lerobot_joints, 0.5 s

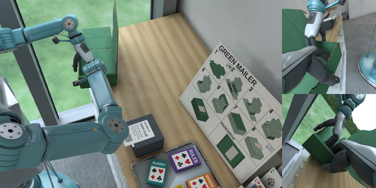R joints 65 13 -81 89 41 -53 17, 493 70 860, 15 -2 -99, 50 86 5, 30, tips 15 30 125, 21 75 126, 4 74 126. L joints 40 30 -32 84 75 -85 -36, 457 169 844, -31 -5 -95, -37 93 7, 65, tips 16 -6 125, 21 -86 126, 5 -85 125. Torso joints 317. Base. Camera 96 -745 1908, 37 49 -79, 80 -60 -1
{"right_j1.pos": 65.5, "right_j2.pos": 13.2, "right_j3.pos": -81.2, "right_j4.pos": 88.6, "right_j5.pos": 41.2, "right_j6.pos": -53.1, "right_j7.pos": 16.6, "right_grip.pos": 31, "right_thumb_x.pos": 15.5, "right_thumb_y.pos": 29.6, "right_thumb_z.pos": 124.6, "right_index_x.pos": 21.2, "right_index_y.pos": 74.9, "right_index_z.pos": 126.0, "right_middle_x.pos": 4.0, "right_middle_y.pos": 73.9, "right_middle_z.pos": 126.1, "left_j1.pos": 40.4, "left_j2.pos": 29.9, "left_j3.pos": -32.0, "left_j4.pos": 83.9, "left_j5.pos": 74.9, "left_j6.pos": -85.4, "left_j7.pos": -35.7, "left_grip.pos": 67, "left_thumb_x.pos": 15.6, "left_thumb_y.pos": -5.9, "left_thumb_z.pos": 124.7, "left_index_x.pos": 21.1, "left_index_y.pos": -86.0, "left_index_z.pos": 125.7, "left_middle_x.pos": 4.5, "left_middle_y.pos": -85.3, "left_middle_z.pos": 124.9, "t1.pos": 316.7, "forward.pos": 0.0, "left.pos": 0.0, "turn_left.pos": 0.0}

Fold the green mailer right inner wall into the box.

{"right_j1.pos": 65.7, "right_j2.pos": 13.2, "right_j3.pos": -81.0, "right_j4.pos": 88.9, "right_j5.pos": 41.5, "right_j6.pos": -53.6, "right_j7.pos": 16.7, "right_grip.pos": 23, "right_thumb_x.pos": 14.6, "right_thumb_y.pos": 37.0, "right_thumb_z.pos": 124.6, "right_index_x.pos": 21.2, "right_index_y.pos": 73.9, "right_index_z.pos": 125.0, "right_middle_x.pos": 4.1, "right_middle_y.pos": 72.5, "right_middle_z.pos": 125.7, "left_j1.pos": 40.7, "left_j2.pos": 29.6, "left_j3.pos": -32.6, "left_j4.pos": 82.9, "left_j5.pos": 74.4, "left_j6.pos": -85.9, "left_j7.pos": -35.7, "left_grip.pos": 65, "left_thumb_x.pos": 14.7, "left_thumb_y.pos": -7.8, "left_thumb_z.pos": 125.1, "left_index_x.pos": 21.0, "left_index_y.pos": -86.3, "left_index_z.pos": 125.7, "left_middle_x.pos": 3.7, "left_middle_y.pos": -83.5, "left_middle_z.pos": 125.5, "t1.pos": 316.5, "forward.pos": 0.0, "left.pos": 0.2, "turn_left.pos": 0.0}
